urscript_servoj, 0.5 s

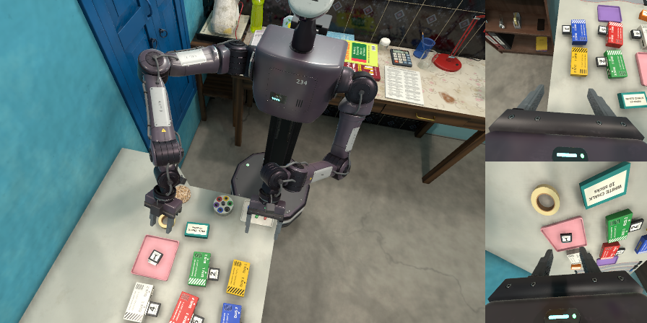R joints 108 43 -122 85 -51 -8 -43, 665 -276 127, 50 -4 -87, 8 100 0, 52. L joints 27 6 -31 105 -22 -97 -122, 575 51 138, 58 7 -81, 10 -99 -1, 86. Torso joints 695. Camera 875 63 1004, -52 -16 -84, -33 94 3
servoj([1.8861, 0.7491, -2.1207, 1.4883, -0.8968, -0.1318, -0.7479]) # right
rq_move(135) # right
servoj([0.4646, 0.1089, -0.5392, 1.8381, -0.3787, -1.6913, -2.1360]) # left
rq_move(55) # left
set_torso([0.695])

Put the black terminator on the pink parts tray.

servoj([1.9282, 0.7970, -2.1068, 1.5807, -0.9484, -0.1496, -0.7191]) # right
servoj([0.4654, 0.1088, -0.5390, 1.8371, -0.3787, -1.6907, -2.1362]) # left
